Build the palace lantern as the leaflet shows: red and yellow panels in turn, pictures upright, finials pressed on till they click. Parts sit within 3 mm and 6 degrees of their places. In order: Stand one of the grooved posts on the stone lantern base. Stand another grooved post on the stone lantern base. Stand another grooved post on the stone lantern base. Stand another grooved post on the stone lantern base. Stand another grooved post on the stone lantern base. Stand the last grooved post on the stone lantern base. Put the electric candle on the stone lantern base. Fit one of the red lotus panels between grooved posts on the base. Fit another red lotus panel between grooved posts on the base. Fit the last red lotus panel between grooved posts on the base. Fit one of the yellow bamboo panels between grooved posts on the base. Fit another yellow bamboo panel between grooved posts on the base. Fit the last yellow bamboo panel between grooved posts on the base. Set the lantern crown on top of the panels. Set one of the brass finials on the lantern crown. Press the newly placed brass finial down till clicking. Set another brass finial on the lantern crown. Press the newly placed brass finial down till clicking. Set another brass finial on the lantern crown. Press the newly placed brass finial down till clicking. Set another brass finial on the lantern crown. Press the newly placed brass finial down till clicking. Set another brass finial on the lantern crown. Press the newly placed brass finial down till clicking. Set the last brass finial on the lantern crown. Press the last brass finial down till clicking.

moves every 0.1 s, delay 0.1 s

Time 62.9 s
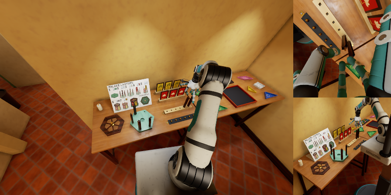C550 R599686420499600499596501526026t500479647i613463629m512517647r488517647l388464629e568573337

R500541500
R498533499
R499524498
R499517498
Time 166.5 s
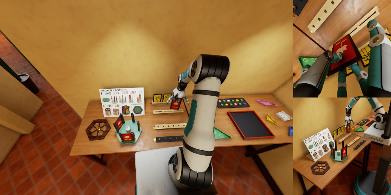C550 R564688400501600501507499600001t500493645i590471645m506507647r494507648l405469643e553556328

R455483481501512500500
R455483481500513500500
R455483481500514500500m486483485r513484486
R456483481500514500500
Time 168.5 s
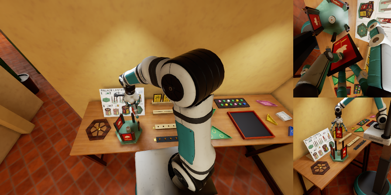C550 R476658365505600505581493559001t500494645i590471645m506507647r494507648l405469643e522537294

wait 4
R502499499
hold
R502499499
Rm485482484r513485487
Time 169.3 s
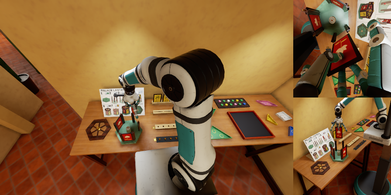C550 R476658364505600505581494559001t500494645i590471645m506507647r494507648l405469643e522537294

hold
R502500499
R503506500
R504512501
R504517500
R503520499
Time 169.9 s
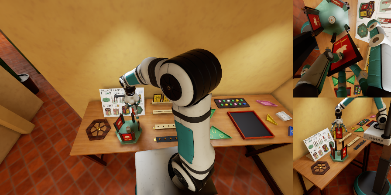C550 R476661365505600504581494559001t500494645i590471645m506508647r494507648l405469643e522537295

R502519499
R501516499
R501516499
R501516498
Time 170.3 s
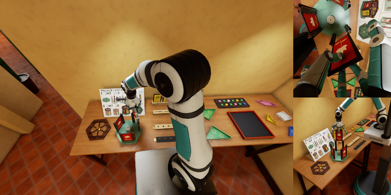C550 R477669365505600504581494559001t500494645i590471645m506508647r494507648l405469643e519539299

R501510499
hold
hold
hold
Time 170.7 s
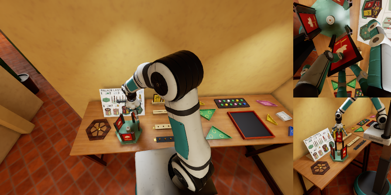C550 R477674365505600504581494559001t500494645i590471645m506508647r494507648l405469643e517541302

R501515499
R501532499t499518487r513486488
R500537499
R500534499
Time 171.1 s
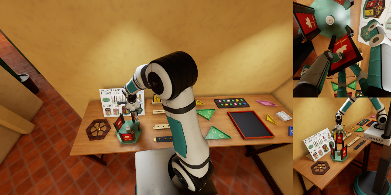C550 R477681365505600504581494559001t500494645i590471645m506508647r494507648l405469643e514544306

R501531498
R501528498
R501525498
R501523498
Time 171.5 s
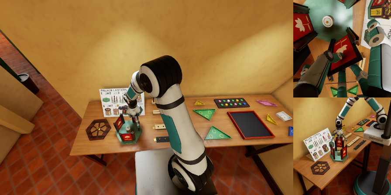C550 R476695365505600504581494559001t500494645i590471645m506508647r494508648l405469643e509551313

R501521499
R501519499
R501516499
R501513499
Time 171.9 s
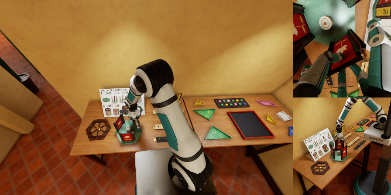C550 R476705364505600504581494559001t500494645i590471645m506508647r494508648l405469643e506556317

R500507499
hold
hold
hold
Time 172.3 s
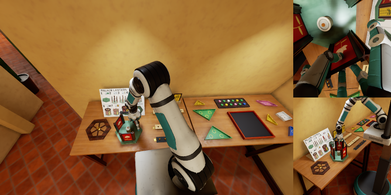C550 R476709364505600505581494559001t500494645i590471645m506508647r494508648l405469643e504559319

R502498499t500509495m492490493r506493495
Rt500499500m500499500r500499500
R501498499m500501500r500501500
Rm500500499
Rt500500499m500500499r500501499
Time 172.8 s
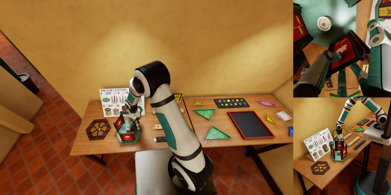C550 R476709364505600505581494559005t500491646i590471645m507509648r493509649l405469643e504558319

Rm500501499
Rt500495499i502500499m502503499r498503499l499500499
Rt500489500i512496493m504506499r496506499l491497494
Rt500490501i517494489l487496490
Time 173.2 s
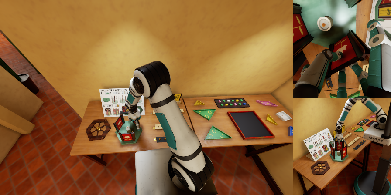C550 R476709364505600505581494559008t500490645i590471645m508510647r492510648l405469643e504558319

R501494499t500495502i517494488l487496490
R501486499i512496491l491497493
R501474499i508498494l494498495
R501461500l496499497
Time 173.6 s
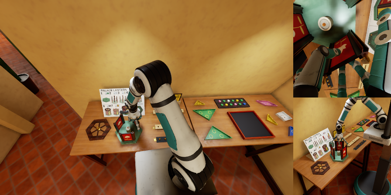C550 R476706364505600505581494559022t500481646i608465633m511515647r489515647l391465633e505557318

R505456504499498500500i502500498l498499498
R511461512499495500500
R518474523499490500500i501499499
R526489534499483500500i503499497l498499498
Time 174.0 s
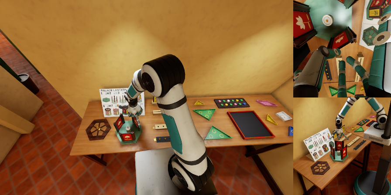C550 R478689367504600504579494562022t500481647i611464631m511515647r489516647l388464630e512548311

R531499542498477499500
R534502545498473499500i502499498
R534502545499470500500l499500499
R534502544499469500500
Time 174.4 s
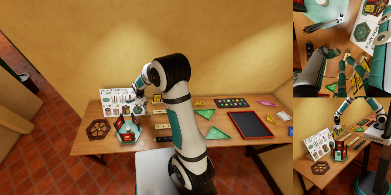C550 R490687384503600503555496584022t500481647i612464630m511515647r489516647l387463629e518551318

R534503544499470500500
R534503544499471500500
R534502544499476500500
R534502544500482500500
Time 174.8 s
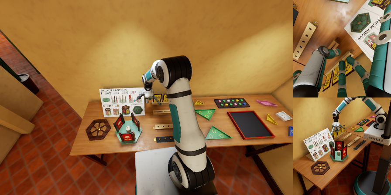C550 R504689404502600501513499599022t500481647i613463629m511515647r489516647l387463629e524559329

R534503544500488500500
R534503545
R532505542500499501500
R529510537500500501500
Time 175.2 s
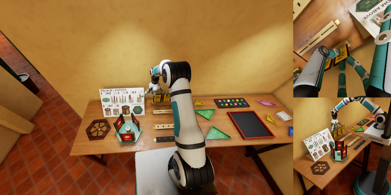C550 R518690424501600500494500600022t500481647i613463629m511515647r489516647l387463629e531571340

R522521527
R512534514
R504539504
R501534500
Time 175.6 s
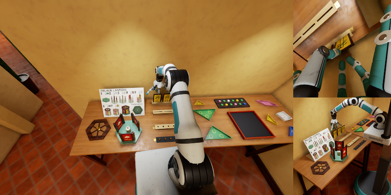C550 R527700436500600499494501600022t500481647i613463629m511515647r489516647l387463629e535586348

R501526499
R501519499
R501511499
hold
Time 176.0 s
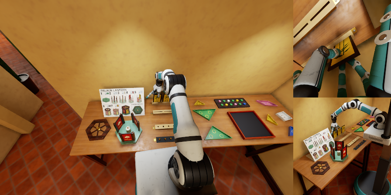C550 R528712437500600500494500600022t500481647i613463629m511515647r489516647l387463629e535595351

R500500499
hold
hold
hold
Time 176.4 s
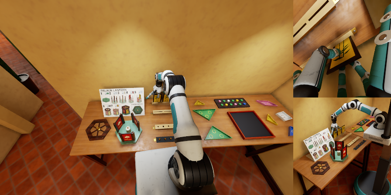C550 R527714437500600500494500600022t500481647i613463629m511515647r489516647l387463629e535595351

Rt500502500m499499500r502498500
Rt500505500m497496500r504495500
Rt500505500
Rt500505500m497496500r504495499
Rt500505500m497496500r504495499
Rt500505500m497496500r503495500
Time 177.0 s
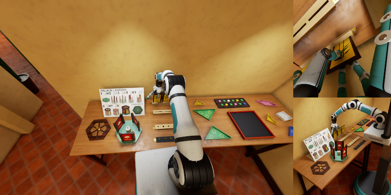C550 R527714437500600500494500600012t500487647i613463629m509512647r492511647l387463629e535595351

Rt500505500m497495500r503495500
Rt500506500m496495500r505494502
Rt500500499m495494501r501499499
Rt500506497i499501501m494494498r505493494l501500501
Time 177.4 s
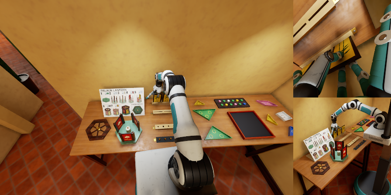C550 R527714437500600500494500600004t500491648i613463629m507508648r494508650l387463629e535595351

Rt500514491i497501503m491489490r509488488l504501504
Rt500522486i494502505m488485484r513483485l506502505
Rt500522484i494502505m487484483r514482484l507502506
Rt500521485i494502505m487484485l506502505
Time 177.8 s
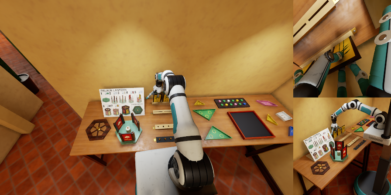C550 R527714437500600500494500600001t500492647i610464631m506507648r494507648l390464632e535595351

Ri494502505r513482485l506502505
Rt500520486i494502505l506502505
Ri494502504l506502504
R501498499
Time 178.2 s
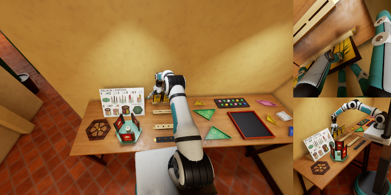C550 R527714437500600500494500600001t500493646i603466638m506507647r495507648l397466638e535595351

R501492499i497501502m487484487
R501485499i495502503l504501502
R501475499i495502503l505502503
R501467498
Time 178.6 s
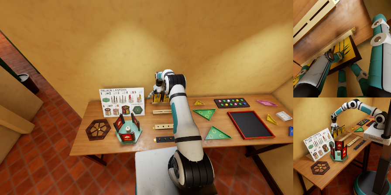C550 R527711437500600500494500600001t500493646i598468641m506507647r495507648l402468641e535593350

R501463499i497501502l504502502
R501466499
R501479499499500500500
Rm488484487r513481485l503501501
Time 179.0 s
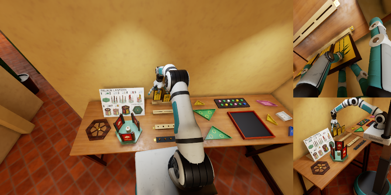C550 R527697437500600500494500600001t500493646i593470644m506507647r495507648l408470644e535584347

Ri500500499
hold
R499496497
R492487489500502500500i497501501m488485487
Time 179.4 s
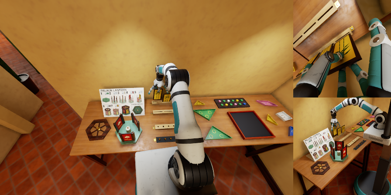C550 R527695436500600499494501600001t500493646i592470644m506507647r495507648l411471645e535584347

R484478480500504500500
R477469473501505500500
R473465469500507500500
R472464468500508499500
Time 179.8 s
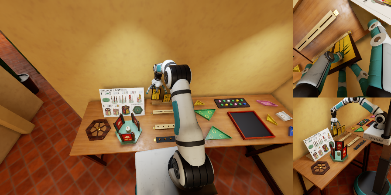C550 R521687429501600500499500600001t500493646i590471645m506507647r495507648l411471645e532573341

R472466467499508499500
R471471465499510500500
R469478463500511500500t501520485m488486488r513480484
R467482461500512499500
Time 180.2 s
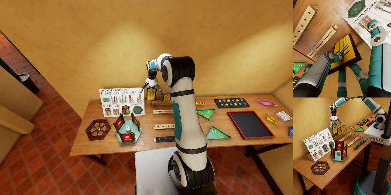C550 R508673415502600500512500599001t500493646i590471645m506507647r495507648l411471645e528558329

R466483460500513499500
R466484461500513500500
R466484461500513500500
R466484460500514500500
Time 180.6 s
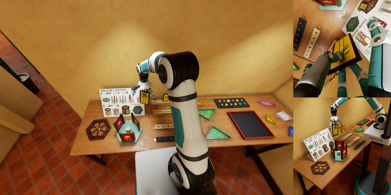C550 R493666398503600501531498595001t500493646i590471645m506507647r495507648l411471645e523549317

R467484460500514500500
R467485461500513500500
R466486461500513500500t501520485m488486489
R465491460500514500500t501520485r513480483
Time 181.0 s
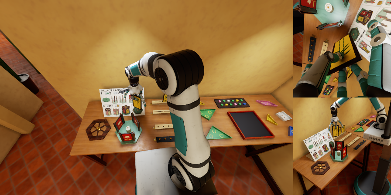C550 R478659381504600501550497587001t500493646i590471645m506507647r495507648l411471645e519542306

R465497459500514499500t501520485m488487489
R465499458500513499500t501520485
R465499459500512500500t501520486r513480484
R465499459500512500500t501520486
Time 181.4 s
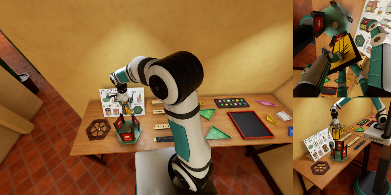C550 R463657364506600501566495575001t500493646i590471645m506507647r495507647l411471645e515540298

R466499459500511500500t501520486
R469499463500509500500t502520486m489487490
R474499469500507500500t502520485r513479483
R481499477500505500500t502520486
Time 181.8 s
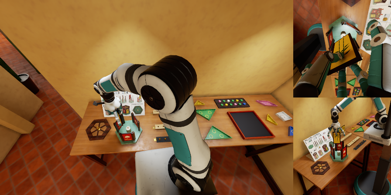C550 R448657347507600501577494563001t500493646i590471645m506507647r495507647l411471645e511540292

R487499483500503501500t502521486
R494499491t502521486
Rt502521485
Rt502521485
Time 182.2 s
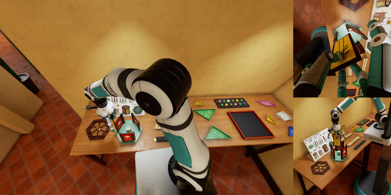C550 R441657339507600501581494559001t500493646i590471645m506508647r495507647l411471645e508540290

Rt502521485
R501500499t502521485
R502505500t502521485m489488490
R503512500t502521485
